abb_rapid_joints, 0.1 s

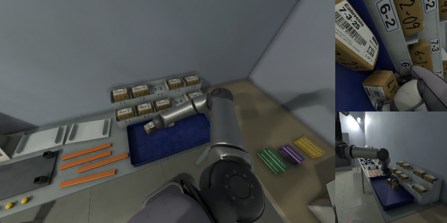R joints 92 47 52 108 -142 -76 94, 480 -236 43, -12 -35 -93, 94 -34 0, 41, tips 13 12 104, 18 65 106, 4 65 105, -10 64 103. Torso joints 822. Base. Head -29 52. Camera 117 -38 688, 54 -30 -79, -49 -87 0
MoveAbsJ [92.1,47.5,51.6,107.9,-142.2,-75.7,93.9], vmax, fine, tool0;
g_MoveTo 40.9;
Set_thumb [13.4,11.9,104.2];
Set_index [17.9,65.5,105.5];
Set_middle [3.5,65.4,105.2];
Set_ring [-10.4,64.4,102.9];
Set_torso [822.4];
Set_base [0.0,0.0,0.0];
Set_head [-29.0,52.0];

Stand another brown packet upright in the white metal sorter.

MoveAbsJ [97.1,50.8,53.6,112.6,-138.9,-79.0,89.8], vmax, fine, tool0;
g_MoveTo 26.1;
Set_thumb [13.2,27.9,102.3];
Set_index [17.8,57.0,104.4];
Set_middle [3.6,60.1,104.3];
Set_ring [-10.1,61.5,102.5];
Set_torso [824.3];
